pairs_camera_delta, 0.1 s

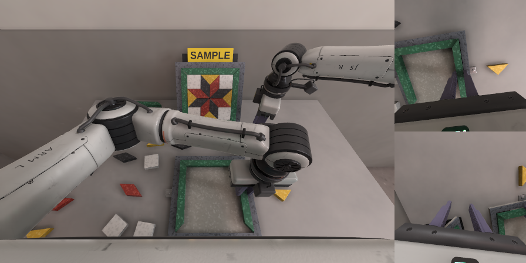R 220 -15 566, 0 61 80, -37 74 -56, 56. L 138 175 445, 0 59 81, 100 1 0, 21. Base. Head 0 53. Camera 496, 0 -61 -79

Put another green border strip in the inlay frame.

R: position x=+0 y=+0 z=+0 | L: position x=+0 y=+2 z=+2 rotation rx=-1.0 ry=+0.0 rz=+0.0 grip=-21 | head pan=-0.1 tilt=-0.1
